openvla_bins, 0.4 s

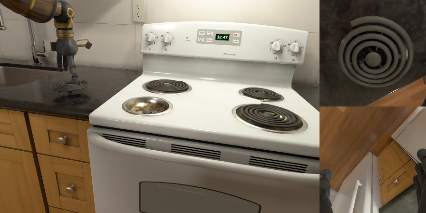R 501 47 176, -3 92 38, -53 -34 78, 126, tips 0 -75 145, 23 74 147, 0 74 147, -23 74 147. L -356 -121 853, -6 91 41, 52 38 -76, 126, tips 0 94 132, 23 -93 134, 0 -93 134, -23 -93 134. Camera 294, 3 -92 -38

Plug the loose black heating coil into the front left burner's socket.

128 128 128 128 128 128 255 128 128 128 128 128 128 128 128 128 128 128 128 122 151 133 128 128 128 255 128 128 128 128 128 128 128 128 128 128 128 128
